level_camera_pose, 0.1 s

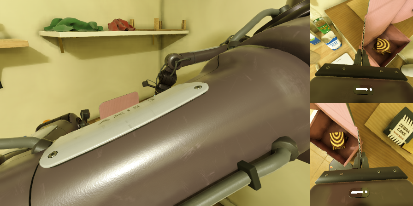R -13 398 723, -34 94 1, 1 -1 100, 2. L -214 407 493, -6 71 70, 100 1 8, 2. Base. Camera 1472, 0 41 91, 100 0 0
R497599431466594501501499600002 L447602373494571570600501508002 B500500500

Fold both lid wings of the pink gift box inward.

R496600428466594506517500599000 L450602374484571569597500524000
